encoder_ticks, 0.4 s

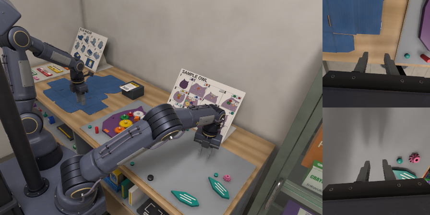R joints 23 40 13 66 -29 71 -22, 559 -392 87, 0 1 -100, 30 -95 -1, 30. L joints -19 11 -37 112 -15 55 -8, 375 331 112, 0 0 -100, 0 -100 0, 38. Torso joints 507. Base. Camera -141 -694 799, 65 53 -55, 67 -74 7
2313,2508,2201,2803,1714,2861,1798,30,1830,2175,1630,3318,1872,2668,1953,38,507,0,0,2048

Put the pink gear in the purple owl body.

2395,2599,2202,2578,1718,2947,1618,30,1830,2175,1630,3318,1872,2668,1953,38,507,0,0,2048
